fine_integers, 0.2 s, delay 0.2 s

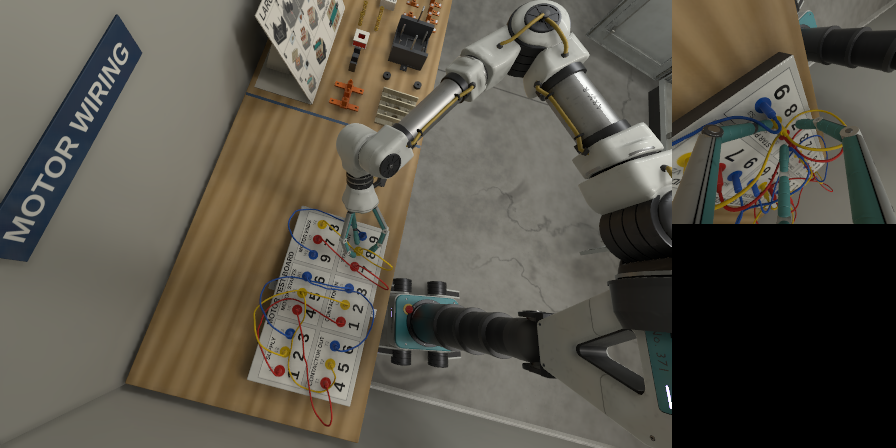R 418 -203 73, -20 57 -80, -26 75 60, 40, tips 0 -26 200, 23 14 200, -23 13 200. Base. Camera 565 -60 847, -10 -25 -96, -99 -7 12
41798,-20349,7311,4725,-28436,-9568,4027,0,-2630,19957,2309,1358,20030,-2286,1344,19984,0,0,0

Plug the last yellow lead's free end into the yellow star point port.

42379,-21898,9880,4722,-28450,-9567,3604,0,-2484,19909,2139,1223,19981,-2132,1233,19968,-23,-6,0
